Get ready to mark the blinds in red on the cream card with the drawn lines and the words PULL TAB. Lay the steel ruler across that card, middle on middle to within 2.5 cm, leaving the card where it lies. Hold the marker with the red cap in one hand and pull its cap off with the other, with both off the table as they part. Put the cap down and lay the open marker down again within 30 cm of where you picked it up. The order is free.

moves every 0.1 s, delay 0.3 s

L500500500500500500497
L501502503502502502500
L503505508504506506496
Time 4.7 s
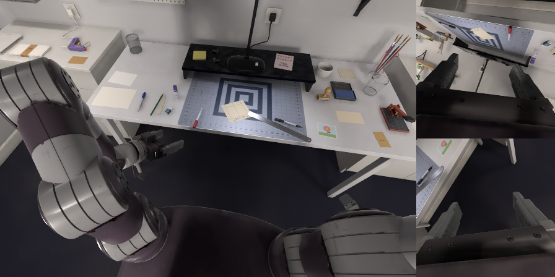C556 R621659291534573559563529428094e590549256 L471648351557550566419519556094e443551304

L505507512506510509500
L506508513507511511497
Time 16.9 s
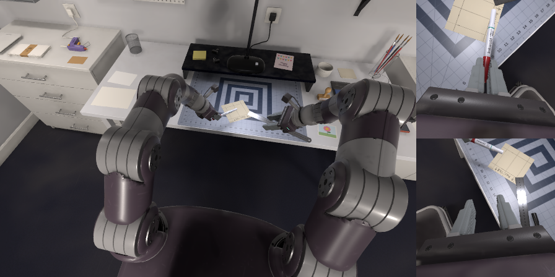C556 R565661381445574539543485589040e580566313 L517676401552581526545500411012e476582335

R484504522502483496500 L522495497500518499500
R485503520502484496500 L520495497500517499500
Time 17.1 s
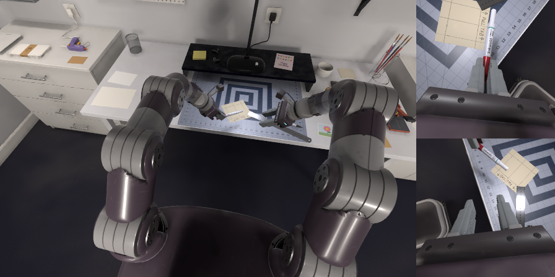C556 R561661385442575532530483594040e579570317 L522676401556581519532500405012e478584337

R487502517502487497500 L518496497500515499500
R491501511502492498500 L512496497500510500500
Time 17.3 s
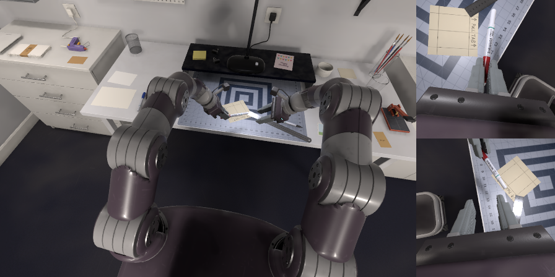C556 R558663390441577525517481597040e577575321 L527675400557581511519500402012e480586339

L505497498
R499499499501499500500 L501498498
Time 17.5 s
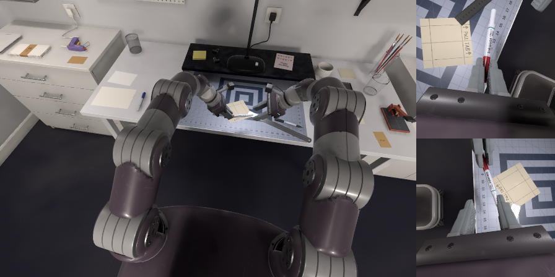C556 R554663394441578519504479598040e575581325 L532674399558581504507500400012e482589340

L500499498500500499500
hold
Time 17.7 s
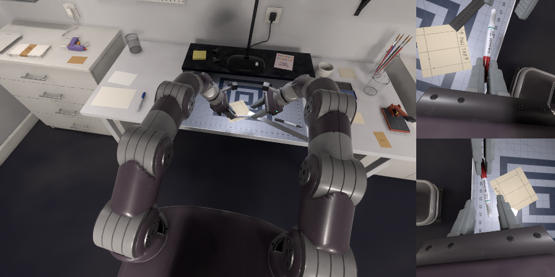C556 R553664396441579517499479598040e574585327 L534673399558581500500500400012e483591341

hold
hold
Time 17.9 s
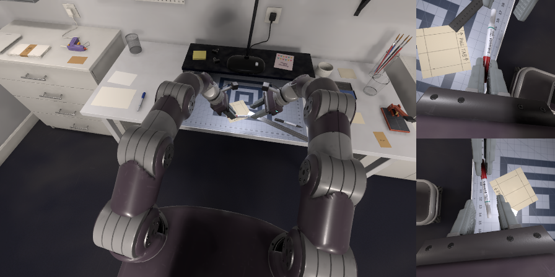C556 R553664396441579517499478598040e574585327 L534673399559581500501500400012e483591341

L499499499
R499498498
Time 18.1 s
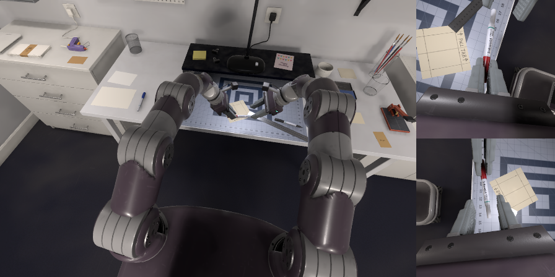C556 R553664397441579517499478598040e574585327 L534673399559581500500500400012e483592341

hold
hold
R499500499
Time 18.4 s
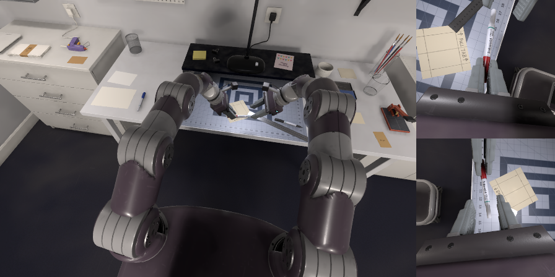C556 R553664396441579517499478598040e574585327 L534673399559581500500500400012e483592341

R495504500
R491509501
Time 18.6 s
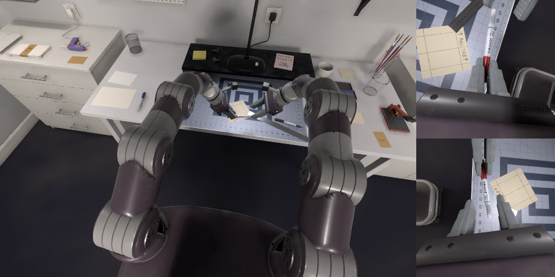C556 R553664396441579517499478598040e574585327 L534673399559581500500500400012e483592341

R487514502
R486517503
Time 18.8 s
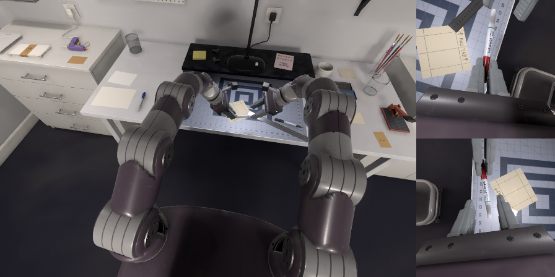C556 R553664396441579517499478598040e574585327 L534673399559581500500500400012e483592341

R487516503
R489512502
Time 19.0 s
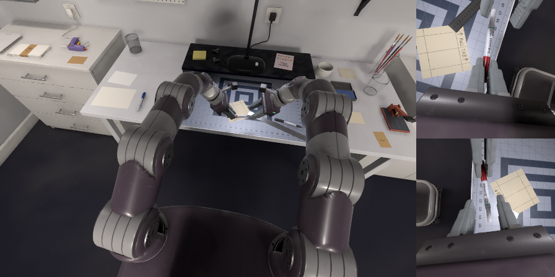C556 R550667397441579517499478598040e573587328 L534673399559581500500500400012e483592341

R494506501
hold
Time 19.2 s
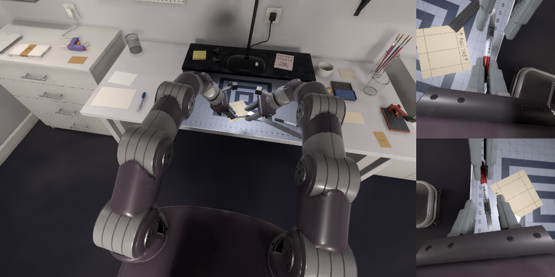C556 R548670398441579517499478598040e571590329 L534673399559581500500500400012e483592341

hold
R500498499500500500490
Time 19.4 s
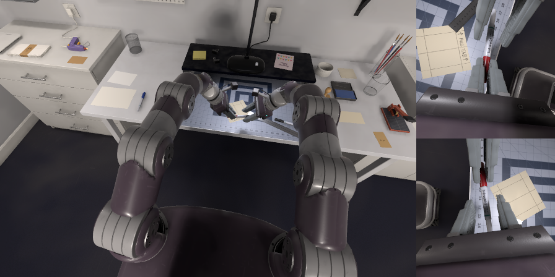C556 R545673398440579517499478598040e570592330 L534673399559581500500500400012e483592341

hold
hold
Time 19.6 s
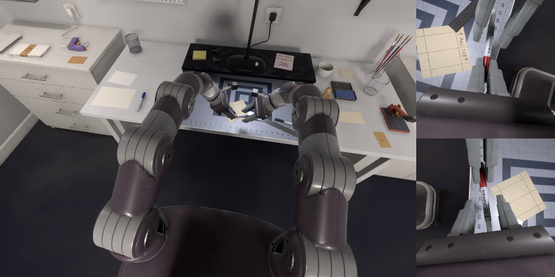C556 R545673399441579517499478598040e570593330 L534673399559581500500500400012e483592341

hold
R500499499500500500470
